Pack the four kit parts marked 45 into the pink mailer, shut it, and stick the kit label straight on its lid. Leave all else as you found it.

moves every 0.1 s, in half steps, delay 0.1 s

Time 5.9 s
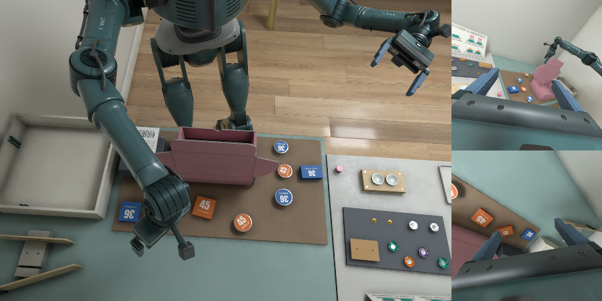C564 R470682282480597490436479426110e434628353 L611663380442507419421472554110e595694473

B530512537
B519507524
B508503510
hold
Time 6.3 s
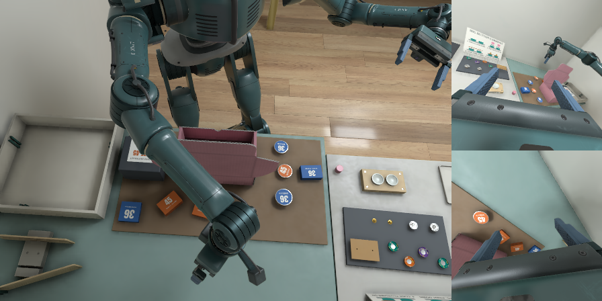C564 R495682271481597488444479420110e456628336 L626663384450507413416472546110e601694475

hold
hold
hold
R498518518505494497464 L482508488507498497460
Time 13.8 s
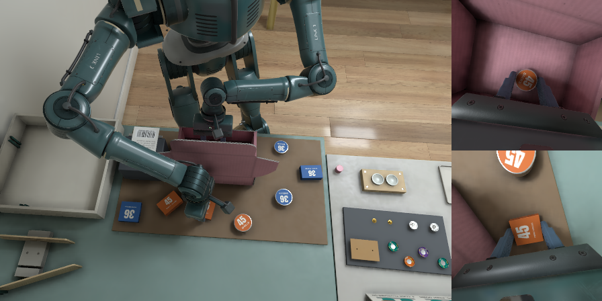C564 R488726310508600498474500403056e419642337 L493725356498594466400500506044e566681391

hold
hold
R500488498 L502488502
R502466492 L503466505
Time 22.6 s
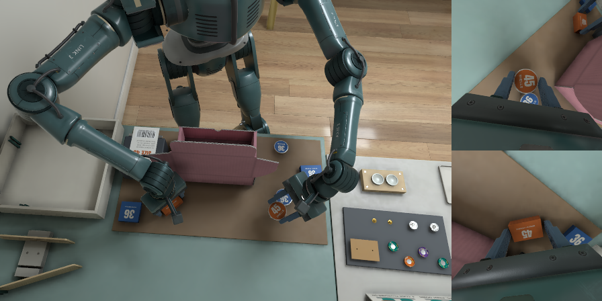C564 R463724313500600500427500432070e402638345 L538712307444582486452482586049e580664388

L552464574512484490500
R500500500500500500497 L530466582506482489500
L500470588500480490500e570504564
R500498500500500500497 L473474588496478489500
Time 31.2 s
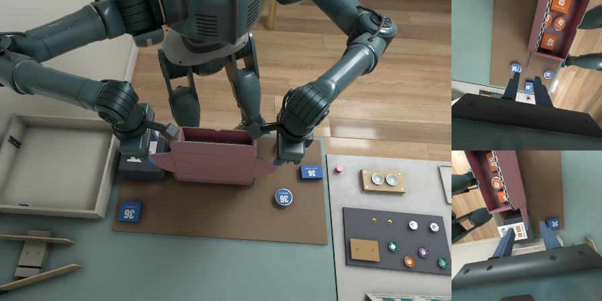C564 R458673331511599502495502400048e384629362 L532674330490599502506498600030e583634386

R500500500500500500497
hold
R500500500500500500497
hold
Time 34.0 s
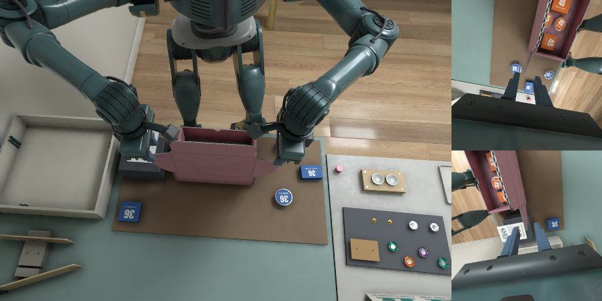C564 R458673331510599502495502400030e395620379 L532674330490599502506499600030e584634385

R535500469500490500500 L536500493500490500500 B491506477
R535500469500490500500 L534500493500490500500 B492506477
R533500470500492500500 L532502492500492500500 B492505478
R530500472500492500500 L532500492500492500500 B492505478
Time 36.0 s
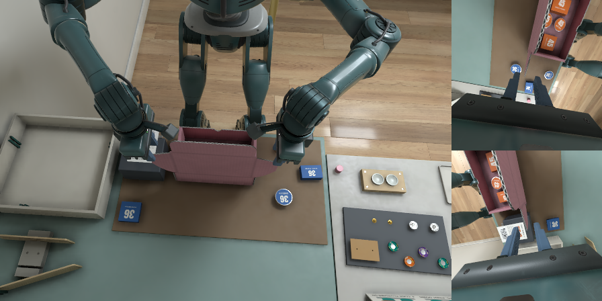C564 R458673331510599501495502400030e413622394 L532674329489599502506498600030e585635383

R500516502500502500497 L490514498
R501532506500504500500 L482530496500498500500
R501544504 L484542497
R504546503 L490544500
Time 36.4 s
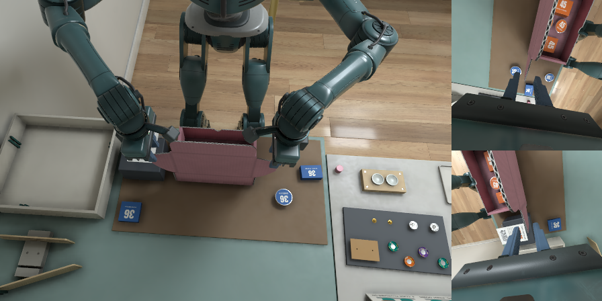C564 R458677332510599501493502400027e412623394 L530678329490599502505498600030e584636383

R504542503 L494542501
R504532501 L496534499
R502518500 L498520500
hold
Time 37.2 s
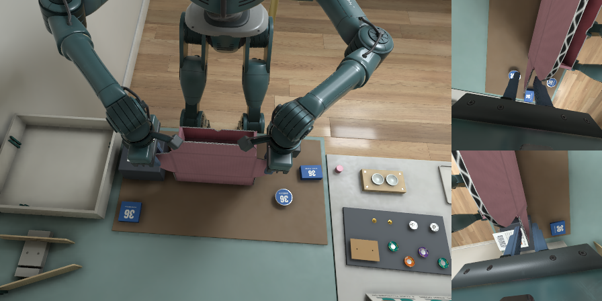C564 R459685332510599501493502400018e411627394 L529686329490599502505498600030e584641383

hold
hold
hold
hold
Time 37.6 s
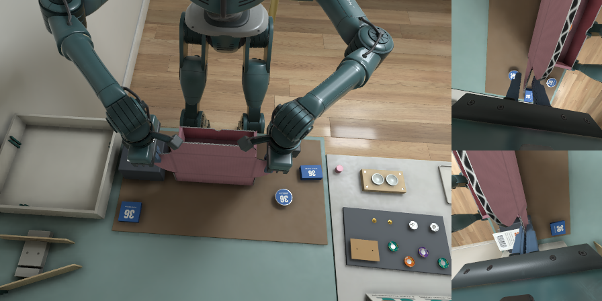C564 R459685332510599501493502400002e411627394 L528686329490599502505498600019e584641383

hold
hold
hold
R500500500500502498500 L500500500
R501500504500510500500 L500500502498492500500
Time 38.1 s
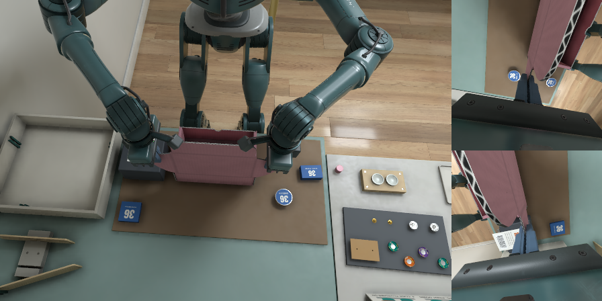C564 R459685332510599501493501400002e411627394 L529686329490599503505498600002e584641383

R501500506500518500500 L499500506498482500500
R502500511500528500500 L498500510498472500500
R501500513500534500500 L498502512496466501500
R503502513500536500500 L498502512496464501500
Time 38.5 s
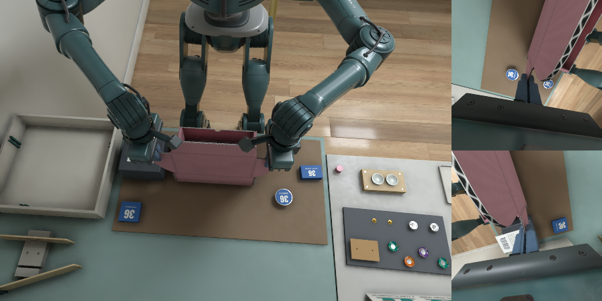C564 R459685333510599499481500402002e409627395 L529686331490599501493498600002e585641383

R505502513500538500500 L498502512498464502500
R505502513502538500500 L495502513498462502500
R505502513502538500500 L493502513498462502500
R508502512502538500500 L494502511498464502500
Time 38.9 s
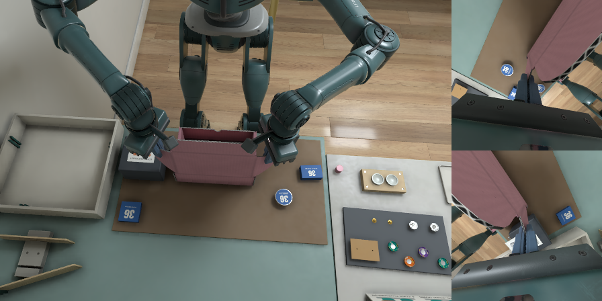C564 R460685336509599494455499411002e406625397 L528686333490599497466500594002e588641384

R508502512502538500500e502486502 L492504511496464501500
R508504512502538500500 L492504511496464501500
R508504510502538500500 L490504510495464503500
R508504510502536500500 L490504510497464504500
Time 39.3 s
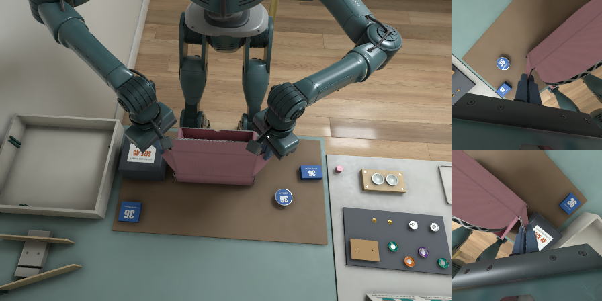C564 R461686339508599490432499427002e405622398 L527686336492599493442501581002e589641385

R511504508502538500500 L488504510497464504500
R511504508502538500500 L488504510495464503500
R511504508502538500500 L486504509495466503500
R512504509500538500500 L486504509493466503500
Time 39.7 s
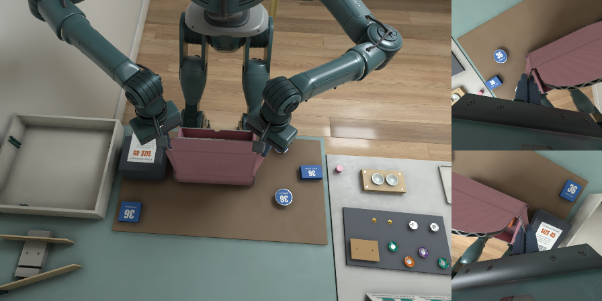C564 R463686341506599487415498448002e405621398 L526687338494599490422501562002e590641385

R512504509500536502500 L485506511491466502500
R512504511498536500500 L483506511489466504500
R512506511496536499500 L483506511489468506500
R514506513494534499500e512482501 L483508513487468505500
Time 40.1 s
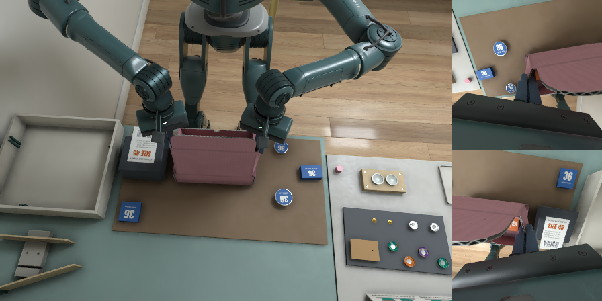C564 R466686342503598482404498473002e406619399 L524687340496599485408502539002e590642385

R514508513492534498500e510484500 L483508513484468507500e504500501
R514508513488534498500e510486500 L483510513482470507500
R513510515486530497500 L483512515478472508500
R513514517480526498500 L486516518474476509500
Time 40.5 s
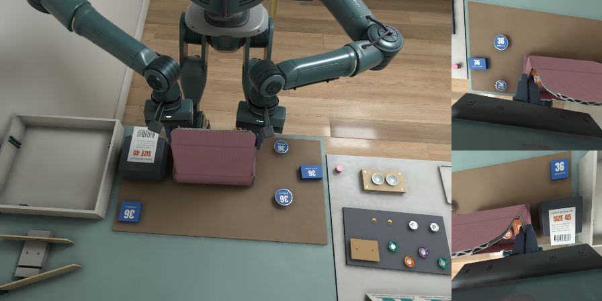C564 R468688345500596472400500500002e407615399 L521688343498597475401501514002e591642385

R510516519476520499500 L488518520470482508500
R510520522473514502500 L492522521466488507500
R508522522471506504500 L493524523464494507500
R505524524468500506500 L495526523463502502500
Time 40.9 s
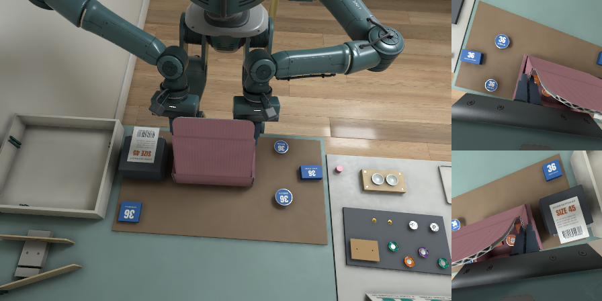C564 R470691349496588453401504516002e407613400 L520691347498589455400497498002e593645387

R504526521470496506500 L497526522464508498500
R505522515476492507500 L496522518470508498500
R504516511484492509500e517508487 L497516514478508497500
R505508507494494507500 L496510507488506498500
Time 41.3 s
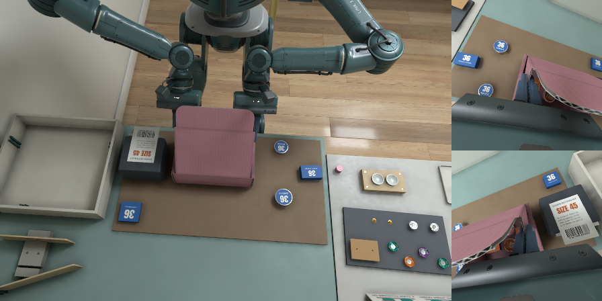C564 R470696353495574433401506514002e408617398 L520697351497575434400496500002e596651389

hold
hold
L496502501498504498524
hold
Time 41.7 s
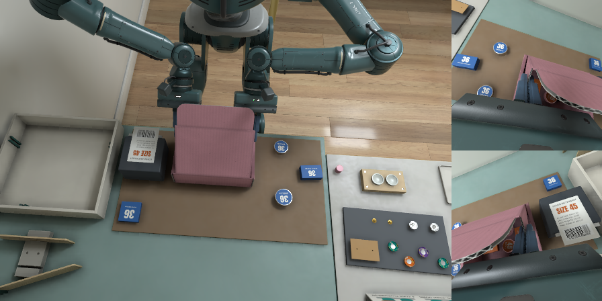C564 R470697354495571430401505512002e410617397 L521698352496572431400496501002e597652390

hold
L498500500
hold
hold
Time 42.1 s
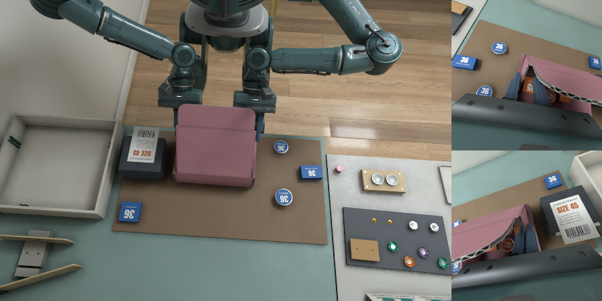C564 R470697354495572431401504511002e410617397 L520698352496572431400497503026e596652389

L502498502
L503484515500500502500
L504470527501500504500
L508468530508502510500
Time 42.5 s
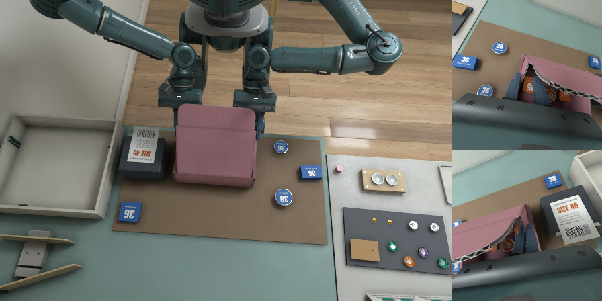C564 R470697354495572431401504511002e410617397 L520696354495572431400496503026e597651390

L510472529515504517504
L513476527518504522500e550484533
R500502498 L515478526521504527500e558484543
L516482522522506529500
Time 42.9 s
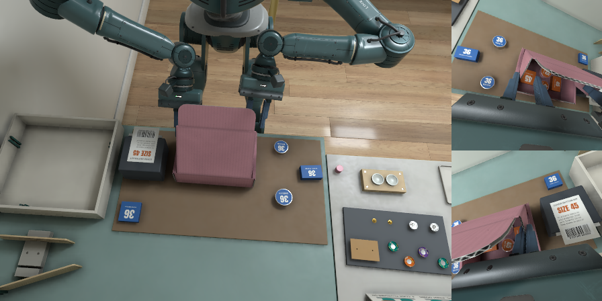C564 R470697354495572431401504511002e410617397 L522690360485577437401485504030e605648394

L516484520524506530500
L515486517523504527500
L515486517523504527500
L515488517524504530500
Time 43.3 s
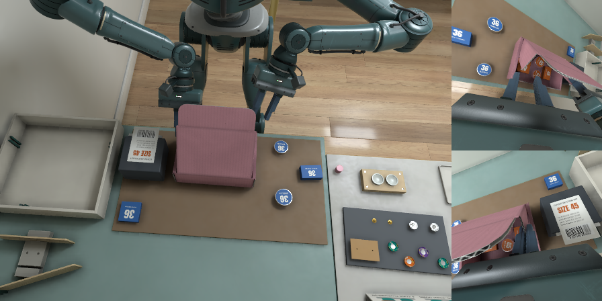C564 R470697354495572431401504511002e410617397 L525686365466581451407463503030e617647405

L513490515524502530500
L514490513523502527500
L514490513523502527500
L512490513524502530500
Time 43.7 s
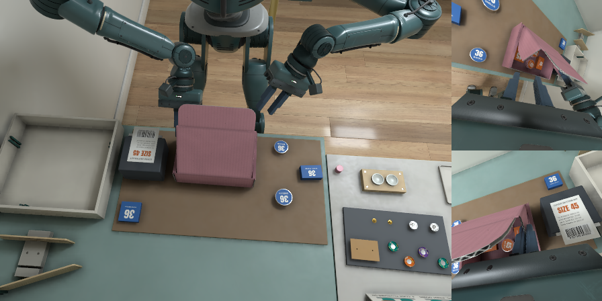C564 R470697354495572431401504511002e410617397 L528683368448579466417444496030e625646416

L512492511524500530500
L512492509525500528500
L511492508525500528500
L509494508525500528500
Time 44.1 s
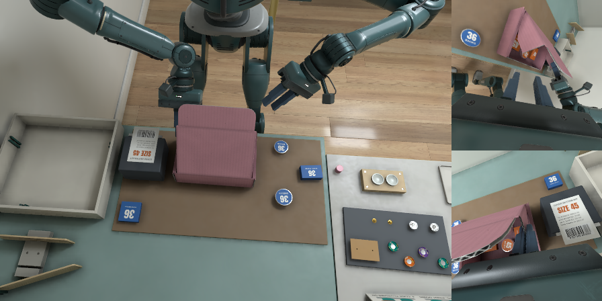C564 R470697354495572431401504511002e410617397 L531681371432570479431429485030e629646424

L507494506525500528500
L505494503527500528500
L502494500527500526500
L501496496527498526500
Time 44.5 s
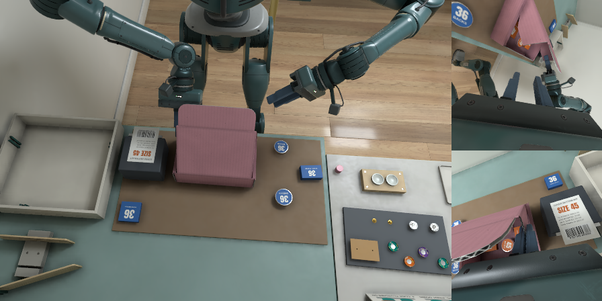C564 R470697354495572431401504511002e410617397 L532679372419557491447420471030e630647428

L497496493527498526500
L496496491528498524500
L493498486528498524500
L488498481528498524500
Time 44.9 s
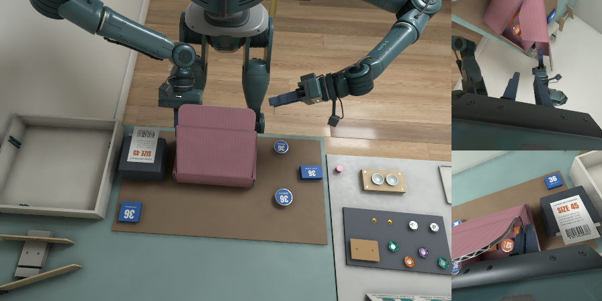C564 R470697354495572431401504511002e410617397 L532678370409542500463419454030e630650427

L482498478528498524500
L479498475528498524500e482522470
L477498473528498524500
L478494471525498526500
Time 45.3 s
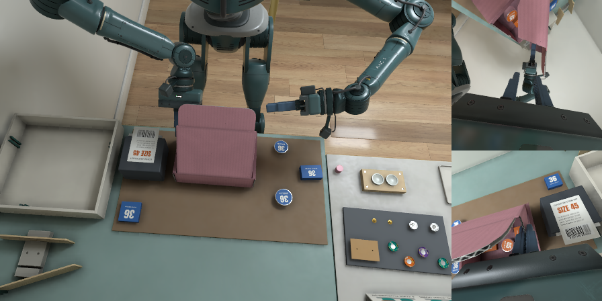C564 R470697354495572431401504511002e410617397 L529677366403524505478425437030e626656422

L477494473525500526500
L482494478522500523500
L489494485517498518500
L495496493508498510500
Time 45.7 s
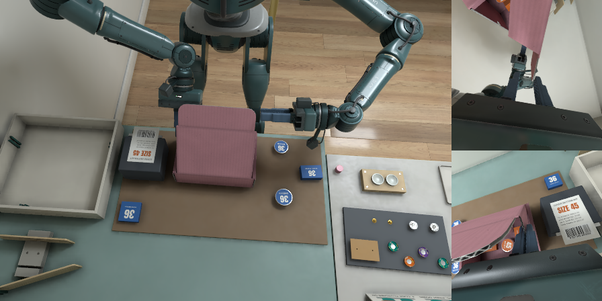C564 R470697354495572431401504511002e410617397 L524676360400504507492435424030e621662416

L498500498504500503500
hold
hold
L487498493500502500500
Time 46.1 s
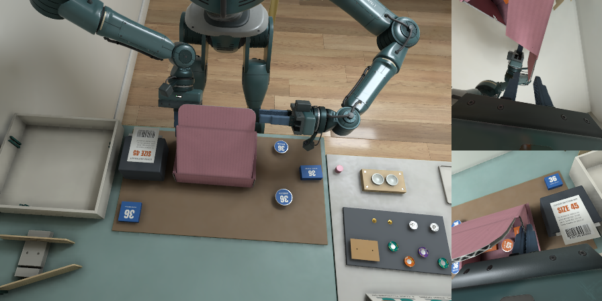C564 R470697354495572431401504511002e410617397 L524675359400500507495439421030e620663415

L472498488502502500500
L463498492
L464500498
L475500501
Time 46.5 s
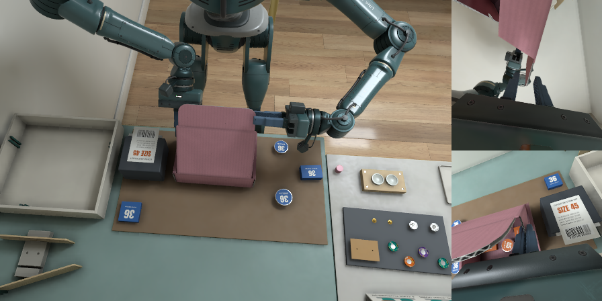C564 R470697354495572431401504511002e410617397 L519675357400500508494439421030e617665412

hold
hold
L502500500500502500470
hold
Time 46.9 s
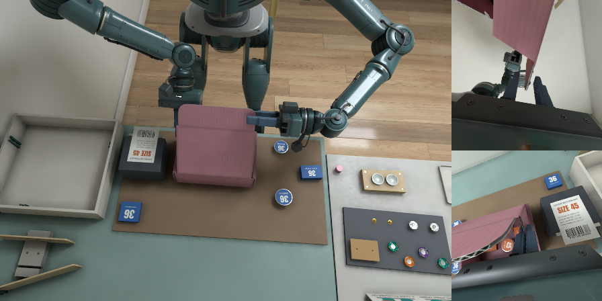C564 R470697354495572431401504511002e410617397 L516675358400500508494439421030e616665411

hold
hold
hold
hold
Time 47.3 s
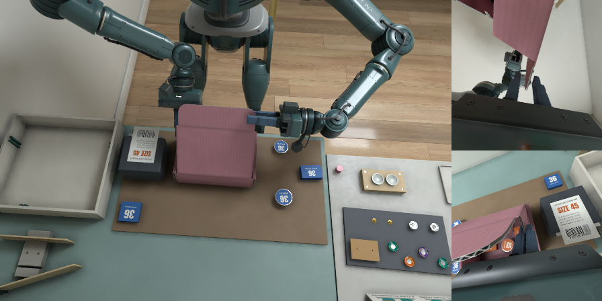C564 R470697354495572431401504511002e410617397 L516675358400500508494439421020e616665411

hold
hold
R500500498500502500524 L500504502500500498500
hold
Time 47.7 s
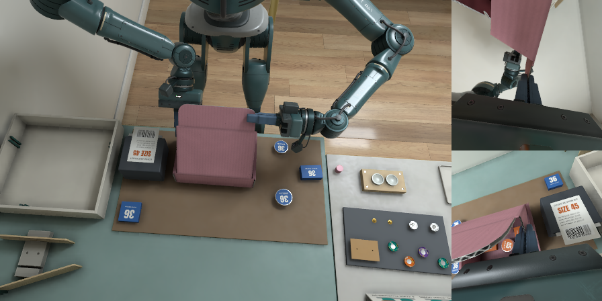C564 R470697354495572431401504511002e410617397 L516675357400499508494439421002e616665411

hold
R500500500
L500502500
hold
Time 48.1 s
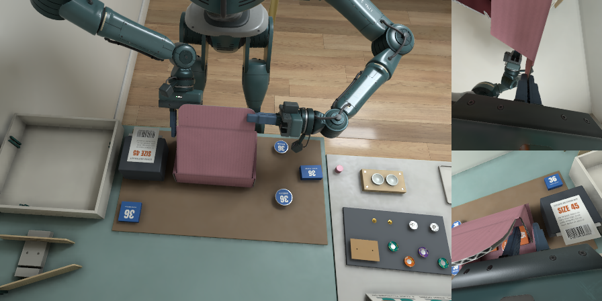C564 R470697354495572431401504511026e410617397 L516675357400499508494439421002e616665411

R500498502
R501484516
R503464533
R506442548e496458520
R511426555502500500540e497446526
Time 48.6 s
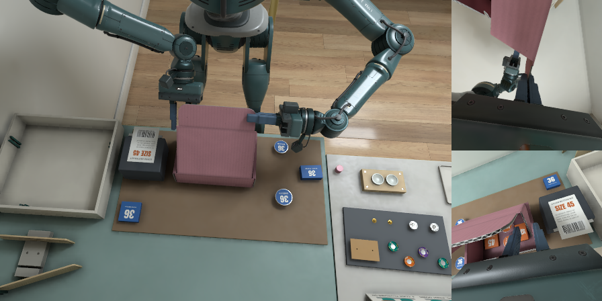C564 R471692359495572431401504511026e409615398 L516675357400499508494439421002e616665411

R516416550506500499540e497440532
R521410537509498498540e496442538
R521418515511498498540e495454534
R520436494515500497540e495472523
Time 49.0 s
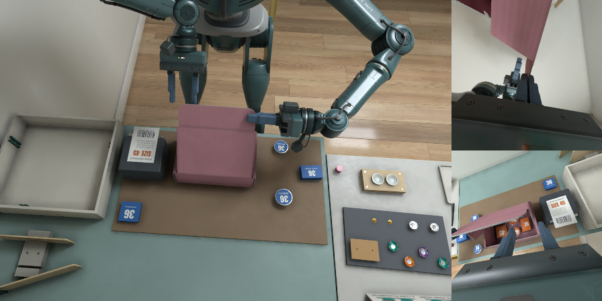C564 R475673369496575434401504511051e408602405 L516675357400499508494439421002e616665411

R518454471519502496534e498488510
R516474452522500494500e503502496
R514498431524500495500
R516518415524500495500
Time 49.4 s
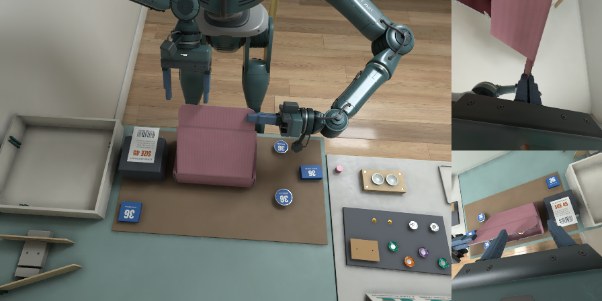C564 R478665361498584445401505512087e408599408 L516675357400499508494439421002e616665411

R517536410523500497500
R518548412523500497500
R522560415521500498500 L500504502492500498500
R527566420518498500500 L499506504484500501500
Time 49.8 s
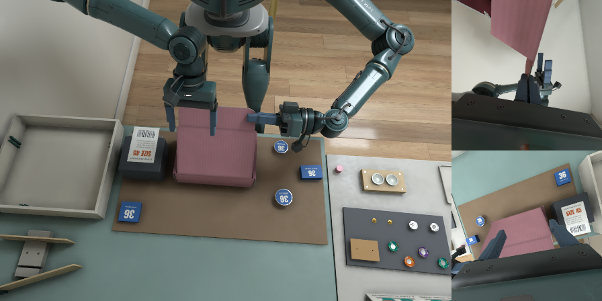C564 R482673342500592461401506513089e415608399 L516675357400499508494439421002e616665411

R534570427516498501500 L501508506475500501500
R540574435514498501500 L501510506471502502500
R549578443512496502500 L501510506467502501500
R557580453510496502500 L501512506465500501500
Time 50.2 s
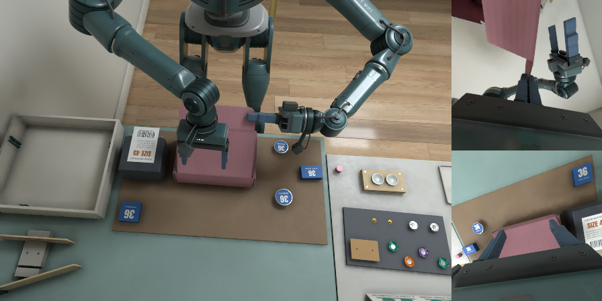C564 R490688327500596473401504512089e430621389 L516676359400499508495425434002e616667412

R564578468507496504500 L501510506465500503500
R565574483503494505500 L499510504465500503500
R552564495 L500510502465500503500
R534554503500498502500 L500510502467500503500
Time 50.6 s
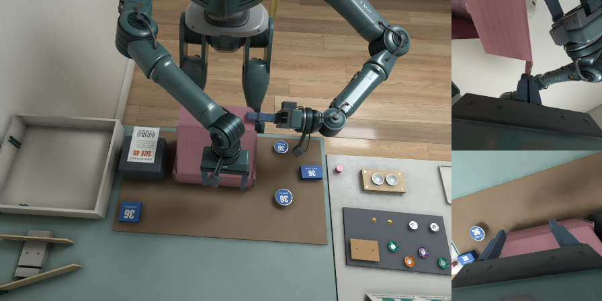C564 R503704321499598478400501509089e450635386 L516678360400500508496411454002e616669413

R515546507500498502500 L500508502473500502500
R505540505 L500506502479500502500
R502524502 L500504500487500501500
hold
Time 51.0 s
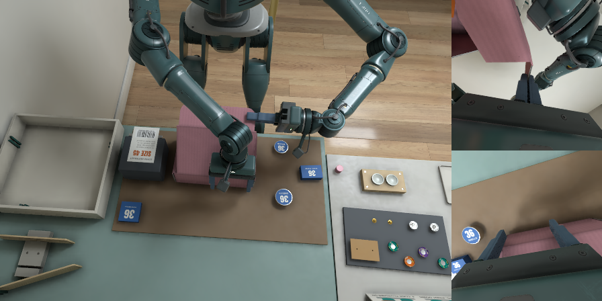C564 R506713322498598478400500508089e456642386 L516680361400500508498404471002e616671414

L500500500
hold
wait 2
R500500500498502500500 L500504500490500500500
R500502500496502499500 L500508502481500502500
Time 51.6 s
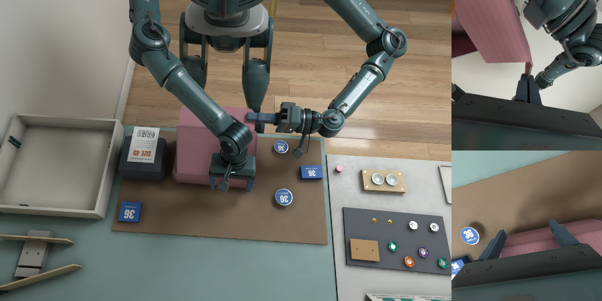C564 R506713322498598478400500508089e456642386 L516680361400500508498404472002e616671415

R500502500496502501500 L501512504473500502500
R500502500 L501514504467500503500
R500502500498500500500 L499516504465500503500
R500504500498500500500 L500516502465500503500
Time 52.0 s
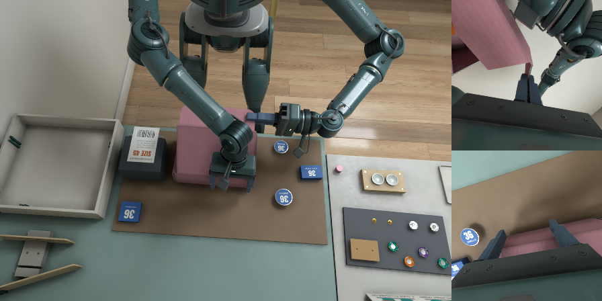C564 R506714322498597476400500509089e455642386 L516683362400500508499400492002e615674416

R500504500498500500500 L500516502465500503500
R500504502498500500500 L500516502465500503500
R498504502498500502500 L500516500465500503500
R500502500498500502500 L500516500465500503500
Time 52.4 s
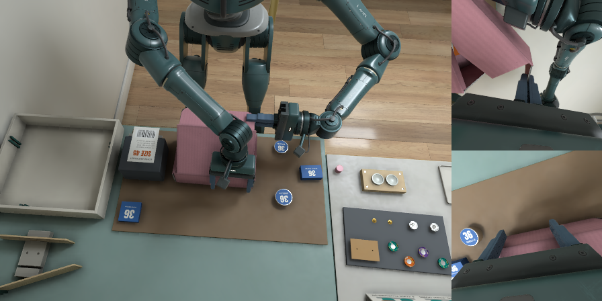C564 R506714322498597474400500509089e454642386 L516686362400500508501402518002e615677417

R502502500498500500500 L500516500465500503500
R500502500498500500500 L500516498465502503500e494510501
R498502500 L500516498467502503500e494510499
R500502500498500500500 L499514496467500503500
